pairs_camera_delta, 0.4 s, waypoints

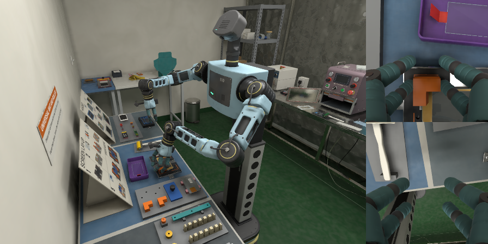R -194 -24 1303, 10 88 47, -26 -43 86, 42, tips 19 -29 131, 19 29 131, -19 29 131, -19 -29 131. L -127 225 1028, -37 89 26, -40 -40 82, 27, tips 19 22 131, 19 -21 131, -19 -24 131, -19 24 131. Base. Camera 708, -1 -89 -45

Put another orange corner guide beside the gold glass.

R: position x=+0 y=+0 z=+0 grip=+1 thumb thumb_x=+0 thumb_y=-1 thumb_z=+0 index index_x=+0 index_y=+0 index_z=+0 middle middle_x=+0 middle_y=+0 middle_z=+0 ring ring_x=+0 ring_y=+0 ring_z=+0 | L: position x=+0 y=+7 z=+3 rotation rx=+0.1 ry=+0.2 rz=-0.3 grip=+1 thumb thumb_x=+0 thumb_y=+0 thumb_z=+0 index index_x=+0 index_y=+0 index_z=+0 middle middle_x=+0 middle_y=+19 middle_z=-6 ring ring_x=+0 ring_y=-18 ring_z=-5 | base forward=+0 left=+0 turn_left=+0.0
